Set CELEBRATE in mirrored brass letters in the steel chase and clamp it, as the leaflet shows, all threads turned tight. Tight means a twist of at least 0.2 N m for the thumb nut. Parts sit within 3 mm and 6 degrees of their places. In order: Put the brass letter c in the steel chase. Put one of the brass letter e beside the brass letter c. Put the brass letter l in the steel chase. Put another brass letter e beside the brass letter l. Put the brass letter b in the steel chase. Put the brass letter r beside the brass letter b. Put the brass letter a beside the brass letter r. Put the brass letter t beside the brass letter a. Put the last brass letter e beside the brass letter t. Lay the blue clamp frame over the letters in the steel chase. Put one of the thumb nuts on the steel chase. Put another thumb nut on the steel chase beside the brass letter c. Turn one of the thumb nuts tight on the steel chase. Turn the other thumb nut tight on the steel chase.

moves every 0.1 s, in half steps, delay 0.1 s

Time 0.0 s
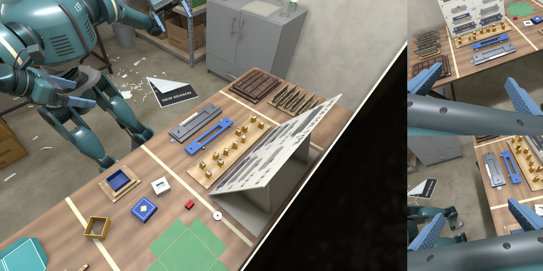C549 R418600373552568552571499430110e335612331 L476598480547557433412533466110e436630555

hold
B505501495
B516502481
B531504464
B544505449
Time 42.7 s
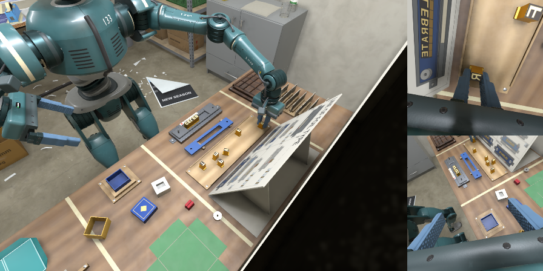C549 R423600342565568534546499411110e331612328 L563666406500600500427501569018e517593463

L500496500
L500476500
L498454501
L486442503
Re500502500 L469446503e507460534
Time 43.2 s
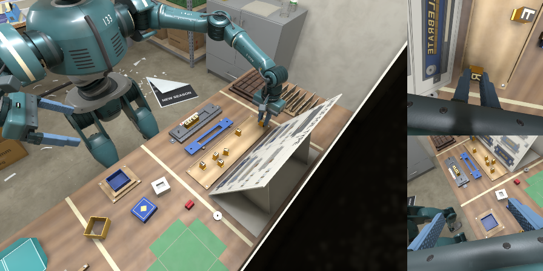C549 R423600342565568534546499411110e331612328 L563661406500600500427501569017e517590464

L438466511
L410488515
L396498519
L395500517
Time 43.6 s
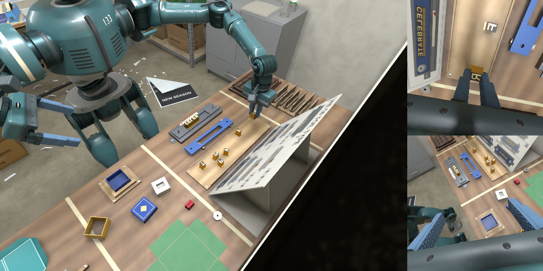C549 R423600342565568534546499411110e331612328 L550654408501600500427501569017e518583475

L395500517
L395502517
L393502518
L393500518501500502500e497490520
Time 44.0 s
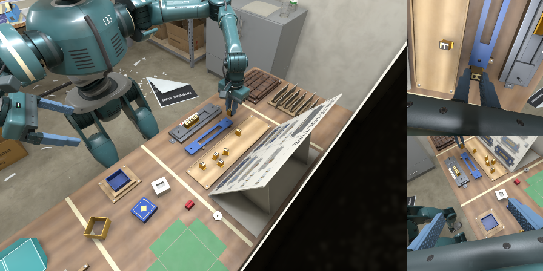C549 R423600342565568534546499411110e331612328 L527654412501600500427501569017e518582485

L395500517
L403502516
L428510513
L457514506
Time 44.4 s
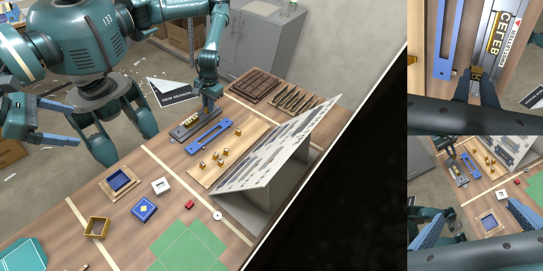C549 R423600342565568534546499411110e331612328 L505654416501600500427501569017e518581488

L481512501
L494504500
hold
hold
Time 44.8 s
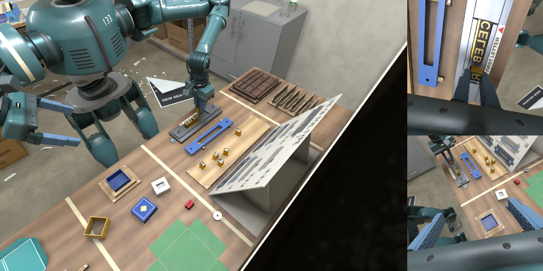C549 R423600342565568534546499411110e331612328 L499656417500600500427500569017e518582487

L502518499
L503534497501500502500
L501536497
L499528498
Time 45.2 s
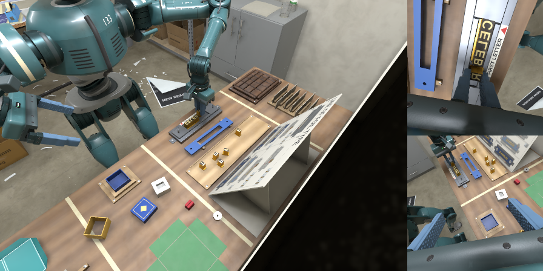C549 R423600342565568534546499411110e331612328 L499661417499600500427499569017e518583487

L499518496
L497510497
L497506499
L500502500500500500510
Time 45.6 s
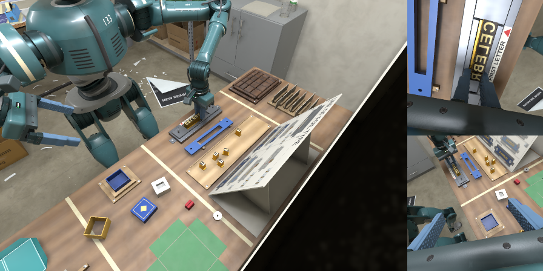C549 R423600342565568534546499411110e331612328 L499664417499600500427499569017e518585485

L500500500500500500509
hold
hold
L500500500
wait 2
L500480500500498500500
